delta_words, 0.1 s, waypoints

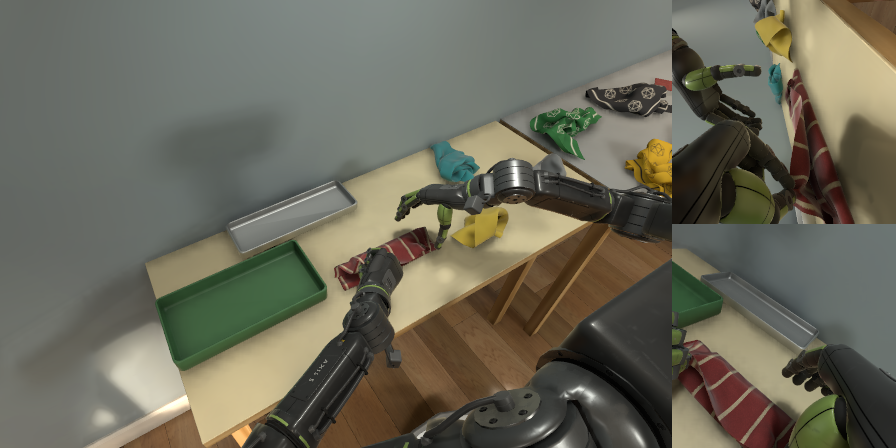R 166 647 577, -28 95 -11, -72 -14 68, 88, tips 15 -5 124, 21 98 125, 4 98 125, -13 98 122, -27 95 107. L 48 677 497, -42 56 72, -81 14 -57, 0, tips 12 -42 122, 17 -53 124, 7 -45 63, -10 -43 56, -22 -41 51. Base. Camera 1515, -2 74 68, 100 2 0

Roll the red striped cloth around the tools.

R left 17 down 14 away 5 tipnear 4 cw 10 tipright 3 close 1t500500500i500500500m500500500r500500500l499503498 L left 2 down 1 near 1 tipaway 0 open 1t505479491i504521490m500501501r500500500l501501501 B500499500
